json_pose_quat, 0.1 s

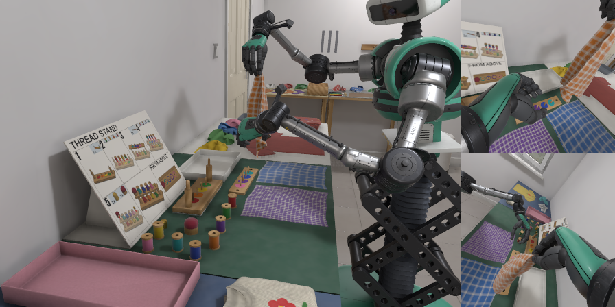R 524 19 391, -6 15 -99, 19 97 14, 0, tips 13 39 125, 19 50 125, 4 48 126, -13 47 122, -27 48 110. L 502 171 196, -12 -76 -64, -98 20 -6, 32, tips 15 -23 124, 21 -70 125, 4 -70 126, -13 -70 122, -28 -72 109. Base. Camera 331 1307 496, 21 -93 -30, -97 -22 1
{"right": {"position": [0.524, 0.019, 0.391], "rotation": [0.038, -0.092, -0.992, -0.074], "gripper": 0.000, "thumb": [0.013, 0.039, 0.125], "index": [0.019, 0.050, 0.125], "middle": [0.004, 0.048, 0.126], "ring": [-0.013, 0.047, 0.122], "little": [-0.027, 0.048, 0.110]}, "left": {"position": [0.502, 0.171, 0.196], "rotation": [0.311, 0.563, -0.709, 0.289], "gripper": 0.032, "thumb": [0.015, -0.023, 0.124], "index": [0.021, -0.070, 0.125], "middle": [0.004, -0.070, 0.126], "ring": [-0.013, -0.070, 0.122], "little": [-0.028, -0.072, 0.109]}, "base": [0.000, 0.000, 0.000]}

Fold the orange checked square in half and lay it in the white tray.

{"right": {"position": [0.524, 0.018, 0.392], "rotation": [0.038, -0.093, -0.992, -0.074], "thumb": [0.017, 0.059, 0.117], "index": [0.020, 0.039, 0.121], "middle": [0.005, 0.043, 0.123]}, "left": {"index": [0.021, -0.070, 0.126], "middle": [0.004, -0.071, 0.125], "ring": [-0.012, -0.070, 0.122], "little": [-0.028, -0.072, 0.110]}}
